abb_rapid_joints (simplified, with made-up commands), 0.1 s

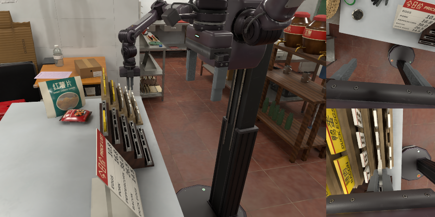R joints 88 74 -113 108 -66 -8 38, 392 -367 213, 0 0 -100, -99 10 0, 7. L joints -3 139 0 100 -74 47 109, 405 452 547, 0 0 -100, 0 -100 0, 110. Torso joints 934. Base. Camera 664 895 743, -31 -83 -46, -94 34 3
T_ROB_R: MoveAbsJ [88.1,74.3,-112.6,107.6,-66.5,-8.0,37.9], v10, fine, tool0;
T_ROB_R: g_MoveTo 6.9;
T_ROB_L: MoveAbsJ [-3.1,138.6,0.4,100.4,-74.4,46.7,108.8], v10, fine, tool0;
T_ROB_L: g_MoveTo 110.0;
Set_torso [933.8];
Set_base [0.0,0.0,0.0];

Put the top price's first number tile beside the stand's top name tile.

T_ROB_R: MoveAbsJ [88.1,65.6,-109.7,105.9,-69.4,-6.7,45.3], v400, fine, tool0;
T_ROB_R: g_MoveTo 0.0;
T_ROB_L: MoveAbsJ [-2.8,138.5,0.3,100.6,-74.4,46.7,108.7], v20, fine, tool0;
Set_base [0.1,0.1,0.0];
